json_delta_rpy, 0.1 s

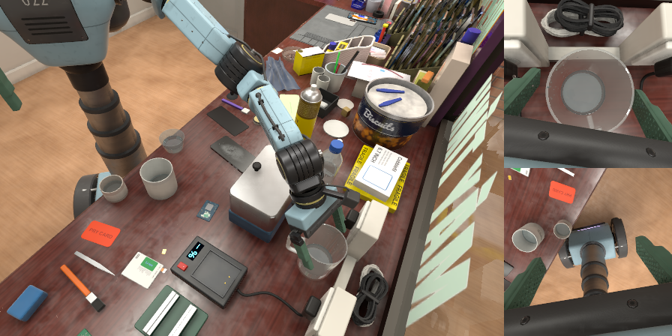R 394 -55 364, 0 0 -100, 0 -100 0, 110. L 646 526 110, 47 28 -84, 52 -85 0, 110. Camera 851 289 677, -60 18 -78, 23 97 5

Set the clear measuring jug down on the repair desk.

{"left": {"position": {"x": -1.9, "y": -0.6, "z": 4.0}}}
